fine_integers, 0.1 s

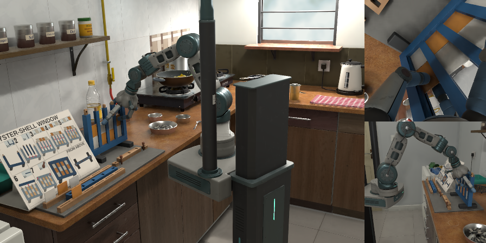R 631 94 980, 47 17 -87, 81 30 50, 14, tips 0 -1 152, 126 0 136, 0 32 157, -127 0 135. Base. Camera -1015 1099 1548, 73 -62 -30, -66 -75 -4
63085,9352,97994,15912,22777,6073,1380,0,-81,15222,12623,0,13552,0,3199,15735,-12662,0,13533,0,0,0

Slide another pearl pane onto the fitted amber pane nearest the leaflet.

63055,9391,98289,15912,22777,6072,1347,0,-45,15212,12570,0,13607,0,3249,15749,-12663,0,13529,0,1,4
